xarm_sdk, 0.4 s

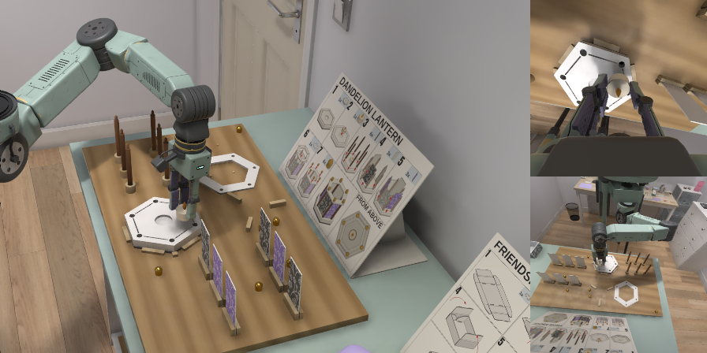R 536 -241 101, -10 -1 -100, 0 -100 1, 36. Base. Camera -122 -1272 1054, 53 62 -58, 78 -62 5
arm.set_servo_cartesian([535.6, -241.3, 101.0, 179.7, 5.5, -0.1])
arm.set_gripper_position(252)
base.move(0.0, 0.0, 0.0)

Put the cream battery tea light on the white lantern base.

arm.set_servo_cartesian([509.9, -194.9, 81.4, 180.0, 5.9, -0.1])
arm.set_gripper_position(227)
